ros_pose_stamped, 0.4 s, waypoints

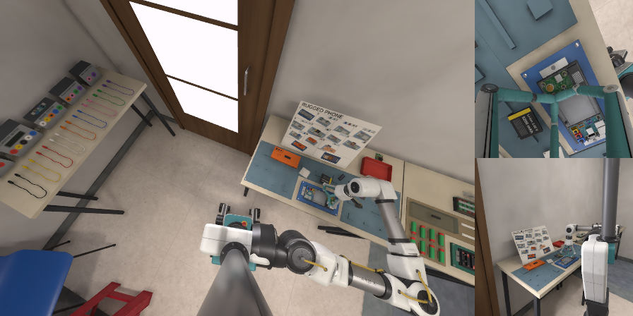R 320 -495 0, 0 0 -100, -26 96 0, 0, tips 0 -3 165, 6 3 166, -5 4 166. Base. Camera 116 1 950, 36 6 -93, 15 -99 0
pose: {position: {x: 0.3196, y: -0.4952, z: 0.0003}, orientation: {x: -0.133, y: 0.991, z: -0.001, w: 0.000}}
gripper: {position: 0.0000}
thumb: {thumb_x: 0.0000, thumb_y: -0.0033, thumb_z: 0.1649}
index: {index_x: 0.0061, index_y: 0.0029, index_z: 0.1661}
middle: {middle_x: -0.0045, middle_y: 0.0039, middle_z: 0.1660}
base: {forward: 0.0000, left: 0.0000, turn_left: 0.000}

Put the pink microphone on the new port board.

pose: {position: {x: 0.3191, y: -0.4966, z: 0.0398}, orientation: {x: -0.133, y: 0.991, z: -0.001, w: -0.002}}
gripper: {position: 0.0435}
thumb: {thumb_x: 0.0000, thumb_y: -0.0267, thumb_z: 0.1696}
index: {index_x: 0.0267, index_y: 0.0157, index_z: 0.1692}
middle: {middle_x: -0.0273, middle_y: 0.0155, middle_z: 0.1691}
base: {forward: -0.0001, left: -0.0001, turn_left: 0.000}
